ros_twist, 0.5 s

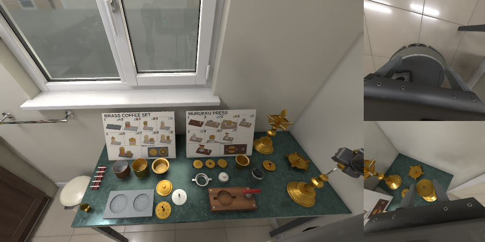R 280 -684 1123, 31 -58 -75, -88 -48 0, 43. L 15 312 523, 11 -2 -99, 97 -21 11, 110. Base. Camera 131 -18 1624, 71 -16 -69, -22 -98 0

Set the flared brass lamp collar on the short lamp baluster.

right_twist: {linear: {x: 0.002, y: 0.037, z: -0.028}, angular: {x: 0.00, y: 0.00, z: -0.02}}
right_gripper: {position: 0.033}
left_twist: {linear: {x: 0.000, y: 0.000, z: 0.000}, angular: {x: 0.00, y: 0.00, z: 0.00}}
left_gripper: {position: 0.110}
cmd_vel: {linear: {x: 0.000, y: 0.000}, angular: {z: 0.000}}
